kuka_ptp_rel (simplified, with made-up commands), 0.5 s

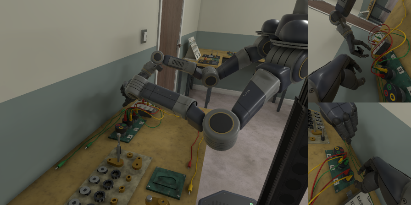R joints -9 57 -14 48 31 -70 -20, 653 30 925, -6 9 -99, 76 65 1, 10, tips 15 29 124, 15 65 125, 6 43 74, -10 40 66, -22 39 60. L joints 48 59 -70 70 101 -48 -88, 645 166 963, 57 -19 -80, -15 93 -33, 7, tips 15 -31 124, 16 -63 125, 7 -43 74, -10 -40 66, -22 -39 60. Torso joints 602. Base. Camera 268 914 1333, 28 -87 -40, -94 -33 6

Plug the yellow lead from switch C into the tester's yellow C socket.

R: PTP_REL {A1 7.07, A2 -14.93, A3 -0.88, A4 33.13, A5 -10.58, A6 -14.52, A7 15.96}
R: GRIP(9.7)
L: PTP_REL {A1 5.48, A2 -0.09, A3 -4.38, A4 11.41, A5 -4.54, A6 2.13, A7 9.14}
L: GRIP(7.9)
SET_torso({t1 0.8})
